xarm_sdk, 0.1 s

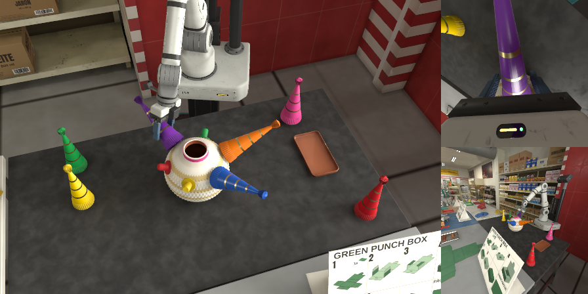R 490 -76 169, 27 -14 -95, -83 46 -30, 67. Base. Camera 1399 169 1290, -61 -3 -79, -7 100 1
arm.set_servo_cartesian([489.6, -76.1, 168.5, -162.2, 0.5, -118.9])
arm.set_gripper_position(516)
base.move(0.0, 0.0, 0.0)

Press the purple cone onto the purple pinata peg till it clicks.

arm.set_servo_cartesian([489.6, -76.1, 168.3, -162.3, 0.6, -118.9])
arm.set_gripper_position(580)
